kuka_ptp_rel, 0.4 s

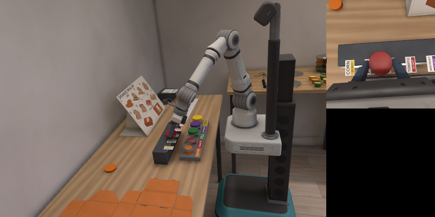R joints -56 15 113 -33 40 77, 416 380 111, 44 2 -90, 4 -100 0, 59. Torso joints 413. Base. Camera 47 1439 730, 32 -86 -39, -95 -29 -13

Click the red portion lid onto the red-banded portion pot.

PTP_REL {A1 -7.88, A2 -6.43, A3 10.70, A4 -3.30, A5 -0.06, A6 11.88}
GRIP(54.7)
